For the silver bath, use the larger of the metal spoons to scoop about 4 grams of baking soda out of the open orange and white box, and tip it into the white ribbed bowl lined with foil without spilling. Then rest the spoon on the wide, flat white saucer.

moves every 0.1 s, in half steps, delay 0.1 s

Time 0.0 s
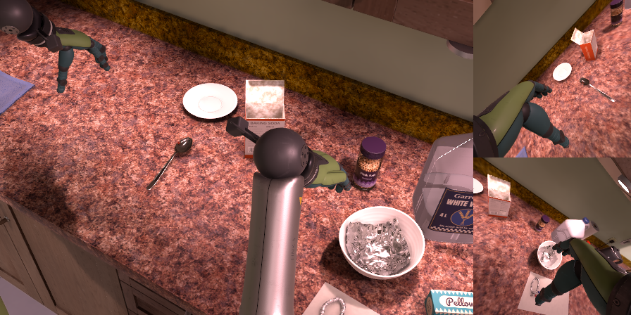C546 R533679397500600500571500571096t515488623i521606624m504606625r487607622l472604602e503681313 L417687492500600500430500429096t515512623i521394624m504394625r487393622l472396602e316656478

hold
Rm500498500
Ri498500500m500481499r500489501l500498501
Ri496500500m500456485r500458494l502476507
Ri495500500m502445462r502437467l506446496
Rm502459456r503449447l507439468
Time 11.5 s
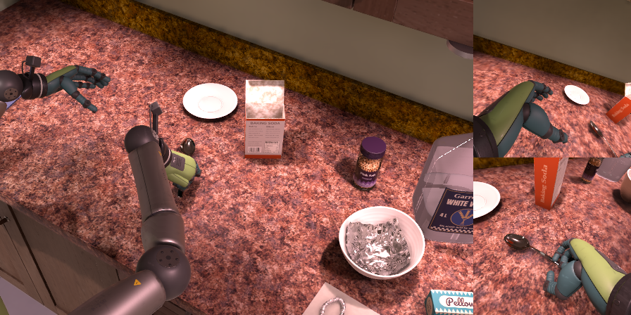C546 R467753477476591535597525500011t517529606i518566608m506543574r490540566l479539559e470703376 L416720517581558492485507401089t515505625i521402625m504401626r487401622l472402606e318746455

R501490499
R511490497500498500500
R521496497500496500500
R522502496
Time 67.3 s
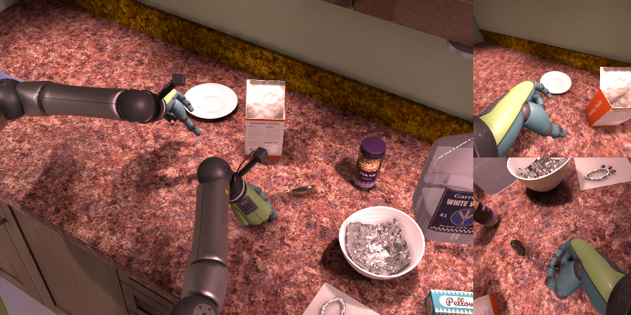C546 R522753455527567569554548431000t518536606i519554608m506545562r490543556l478542551e484713357 L476724497559580511522498402046t515497626i515415621m506456574r490460567l479461560e372701489

Rt499490501i498512500m500499506r500500503l500498504 Lt500495493i501510490
Rt499489501i498514500m500500507r500499505l500499503 Lt500490486i501510496
Ri499511500m500500506r500497505l501499505 Lt501489484i501507499
Rt499497499i499509500m500500506r500498507l501499504 Lt501490488i501505500
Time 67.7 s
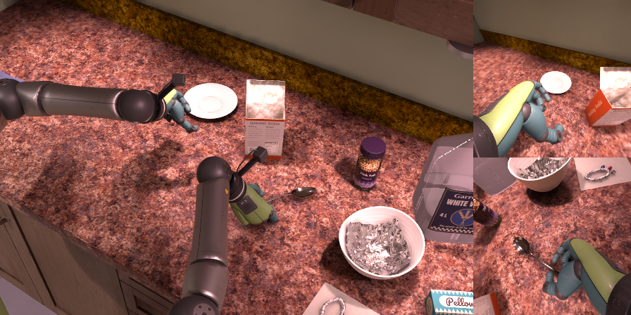C546 R522753455528567569555548431015t517525607i518565607m506544568r490542560l478540554e484713357 L476724497559580511522498402031t516488615i517429608m506456574r490460567l479461560e372701489

Ri499508500r500499506l501499504 Lt501490494i501505500
Rl500500502 Lt501490498
R501506499i499505501m500500502r500500503l500500502 Lt501495500i500501500
Rl500500501 Lt500498499i500504498m500500498r500500498l500500498
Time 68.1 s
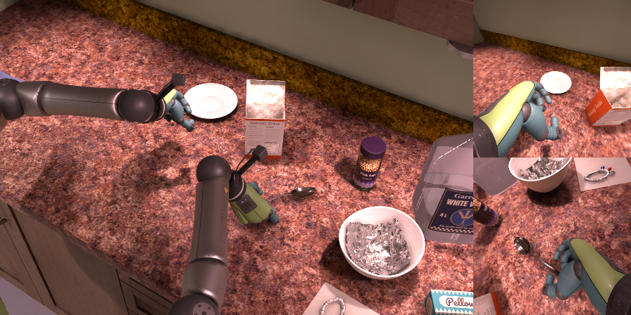C546 R522752455528567569555548431019t517524606i517571607m506544573r490540565l479539559e484713357 L476724497559580511522498402016t517476607i518434608m506457574r490460567l479461560e372701489

Lt500501500i500501500m501500500r500500499l500500499
Ri499503501r499501501 Lt500497500
Lt500498500m500500501r500500501l500500501
Ri498502502 Lt501495498i501505498m500500499r500500499l500500499
Rr500501501 Lt501499500i500499500m499500500r500500501l500500501
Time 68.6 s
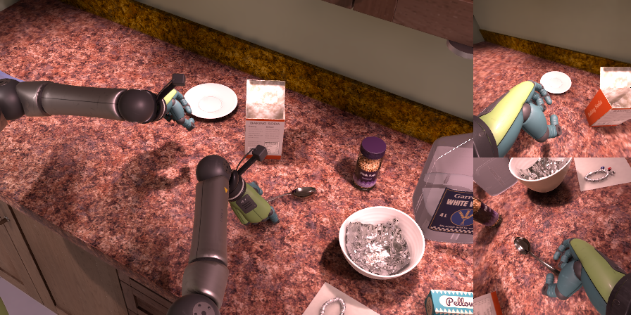C546 R522752455528567569555548431019t517524606i517572607m506544575r490540567l479539560e484712357 L476724497559580511522498402013t517473606i518435608m507457574r490460566l479461559e372701489

Lt500499500
Ri499502501 Lt500500501m500500501r500500501
Rr500501500
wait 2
Ri499501500
R503508497
R504498490
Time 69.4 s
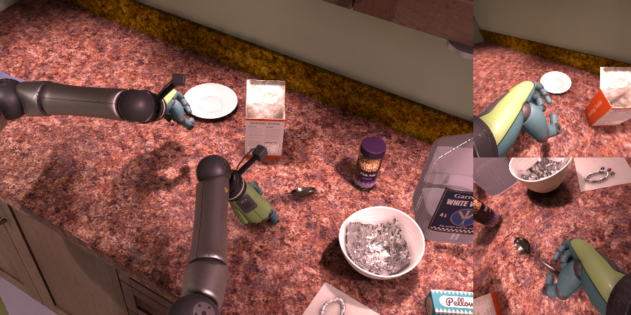C546 R522752455528567569555548431019t517524606i517571608m506544575r490541567l479539560e484712357 L476724497559580511522498402011t517472606i518434607m506457574r490460567l479461560e372701489

R508486483r501500500e516492482
R507476480r500500499
R506472478i500499499
R506462473 L500500500
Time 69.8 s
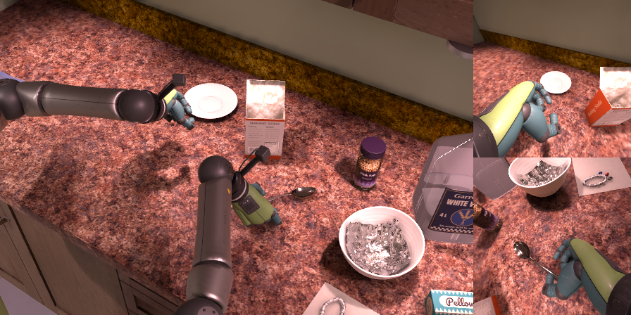C546 R523749452528567569554548431019t517524606i516572608m506544575r490541567l479539560e487711354 L476724497559580511522498402011t517472606i518434607m506457574r490460567l479461560e372701489

R505452461 L503500497
R504442447i500499500 L517504481499498504500
R506436433e534478442 L533510463498496509500e556496486
R511440419e536478430 L554514443498494511500e585496474
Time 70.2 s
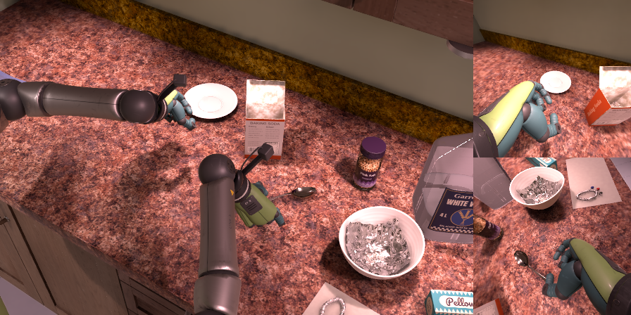C546 R524739444528567569554548431019t517524606i517571608m506544575r490541566l479539560e492709346 L477724496558581511522498403011t517472606i518434607m506457574r490460567l479461560e375701488

R515450411e531486420 L566516430497492516500e604500462
R518460406e527492414 L572520420495490517500e615502447
R520468403e521494411 L572520420497490516500e611498439
R522472401e516492410 L572524423497492516500
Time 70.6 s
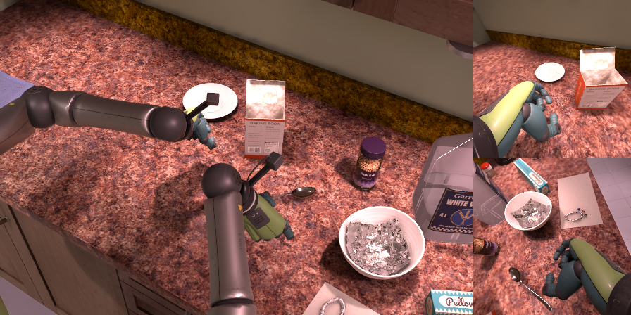C546 R527728425528567569554548431018t517524606i517571608m506544575r490541566l479539560e498706329 L490728482549587512528498404011t517472606i518434607m506457574r490460567l479461560e395701481

R522472404e511490410 L573528425497492516500
R520472403e505490411 L573536431497492516500
R520472403e502488411 L572546435498494514500
R519474407e497486414 L568556448498496509500
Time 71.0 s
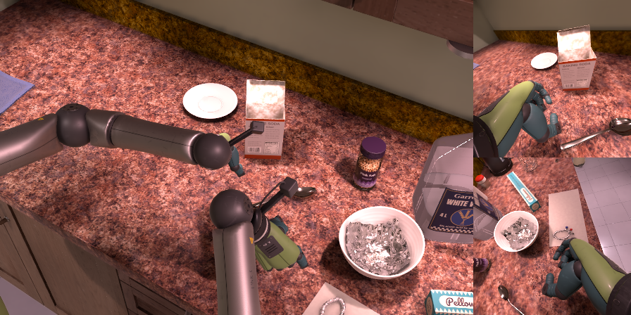C546 R531722404527567569554548431018t517524606i517571608m506544575r490541566l479539560e501704309 L506734466537592513534499406011t517472606i518434607m506457574r490460567l479461560e417701464

R518474417 L559562461497496506500
R514480434 L544556478
R509488457 L528540490
R505494480 L511520499
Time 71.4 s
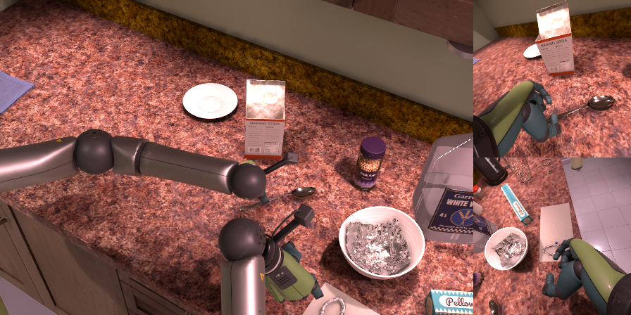C546 R535716386527567569554549431018t517524606i517571608m506544575r490541566l479539560e500702293 L518746457531594512537500407011t517472606i518434607m506457574r490460567l479461560e429703447

L503506500
hold
R500500500
hold
L500502503497506500500
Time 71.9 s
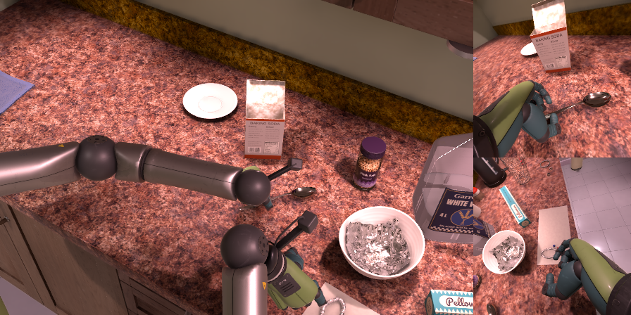C546 R536716383527567569554548431018t517524606i517571608m506544575r490541566l479539560e499701290 L520749457532594512537500407011t517472606i518434607m506457574r490460567l479461560e430704445

L502504504494510497500
L500504506491512498500
L500504506491514498500
L500504506491514498500
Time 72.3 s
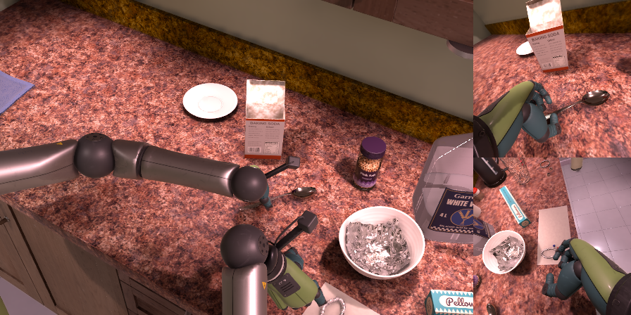C546 R536716383527567569554548431018t517524606i517571608m506544575r490541566l479539560e499701290 L520749457533594507531496405011t517472606i518434607m506457574r490460567l479461560e428704448

L500506503491514498500
L500508503493514496500
L500510503493512496500
L500516503494508497500
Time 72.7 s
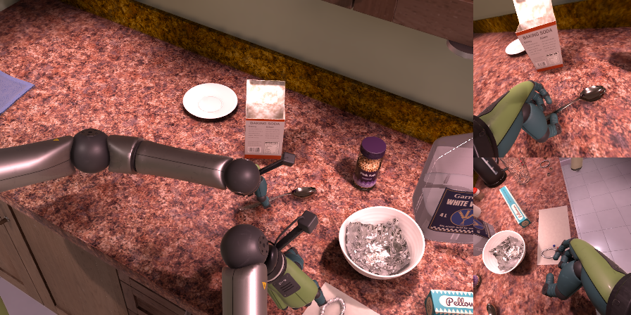C546 R536716383527567569554548431018t517524606i517571608m506544575r490541566l479539560e499701290 L520751457535594497521489403011t517472606i518434607m506457574r490460567l479461560e425706453

L500520500
L500516500
hold
hold
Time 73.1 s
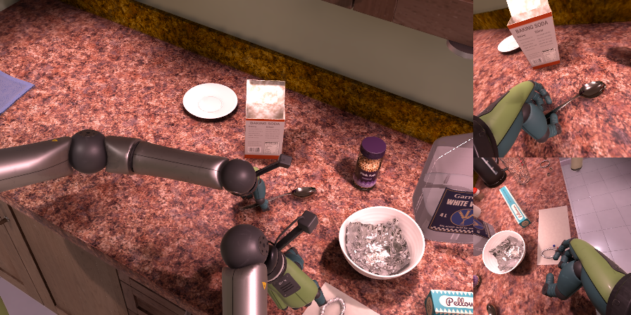C546 R536716383527567569554548431018t517524606i517571608m506544575r490541566l479539560e499701290 L520754458536593494517487402011t517472606i518434607m506457574r490460567l479461560e423708454

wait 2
L500504500
L500508500
L500510500
L500508500
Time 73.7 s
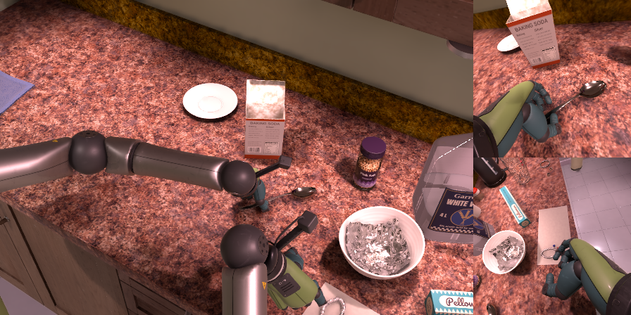C546 R536716383527567569554548431018t517524606i517571608m506544575r490541566l479539560e499701290 L520755458536593494517487402011t517472606i518434607m506457574r490460567l479461560e423709454

L500508500
L500508500
L500500500
Li499500501
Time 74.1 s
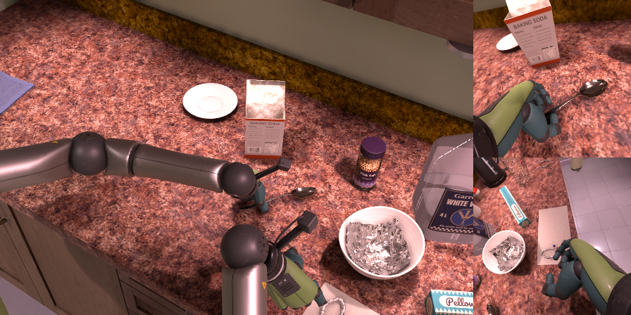C546 R536716383527567569554548431018t517524606i517571608m506544575r490541566l479539560e499701290 L520757458536593494517487402011t517472606i518435607m506457574r490460567l479461560e423709454

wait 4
Lt500498500i500501501
Lt500495500i501505500
L500502500
Li501505500
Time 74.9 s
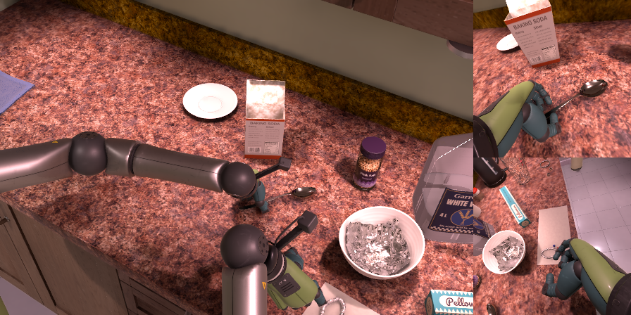C546 R536716383527567569554548431018t517524606i517571608m506544575r490541566l479539560e499701290 L520756458536593494517487402009t518470607i518436608m506457574r490460567l479461560e423709454

Lt500498500i500505500
Li500505500
Lt500498500i500505500
Lt500499500i500503500
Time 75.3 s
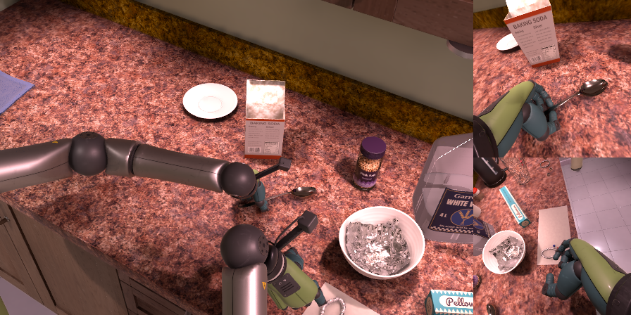C546 R536716383527567569554548431018t517524606i517571608m506544575r490541566l479539560e499701290 L520757458536593494517487402002t518466607i518442608m506457574r490460567l479461560e423709454

Lt500498498i500503498m500500499r500500499l500500499
Lt501494496i501506496m500500497r500500497l501500497
Lt501490494i502509494
L500502500m500500497r500500497l501499497
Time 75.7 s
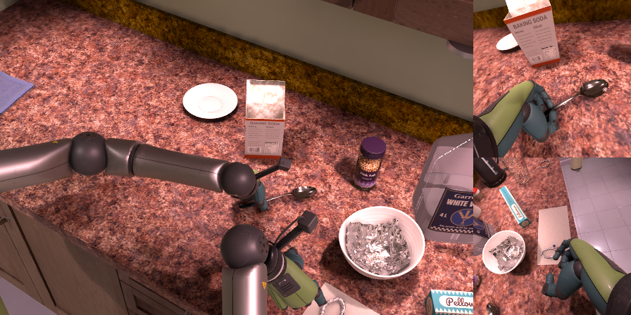C546 R536716383527567569554548431018t517524606i517571608m506544575r490541566l479539560e499701290 L520756458536593494517487402000t518465606i519445607m507457573r490460565l479461559e423709454

Lt501490495i501508497m500500497r500500497l501500497
L500504500t501489495m500500497r500500497
Lm500500497r500500497l500500498
Lm500500497r500500497l500500498
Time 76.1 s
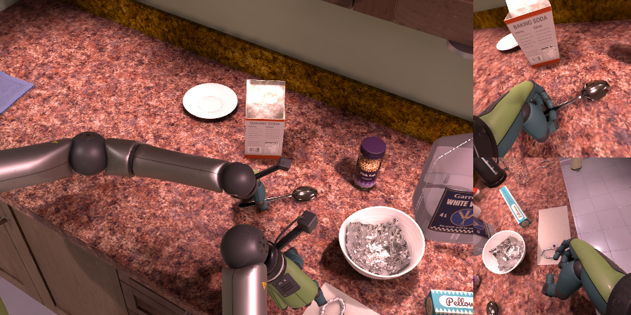C546 R536716383527567569554548431018t517524606i517571608m506544575r490541566l479539560e499701290 L520756458536593494517487402000t517465606i519446606m507457569r490460562l479461555e423709454

hold
Lm500500497r500499497l500499498
hold
hold
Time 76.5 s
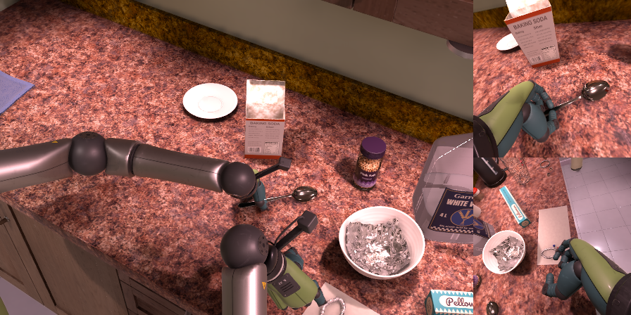C546 R536716383527567569554548431018t517524606i517571608m506544575r490541566l479539560e499701290 L520756458536593494517487402000t517465606i519446606m507457566r490460559l479460553e423709454

L500502500t502489494m500499498r499499499l500499499
L500500500
L500496500
L500492500m500499499r500498499l500499499
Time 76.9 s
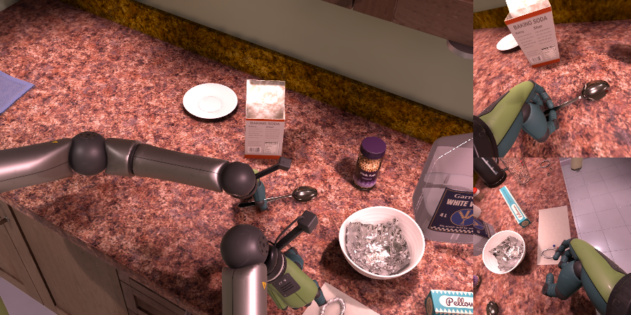C546 R536716383527567569554548431018t517524606i517571608m506544575r490541566l479539560e499701290 L520756458536593494517487402000t517465606i519447606m507456563r490459557l478459551e423709454

L501490501
L500488500
L500488500
L500490500
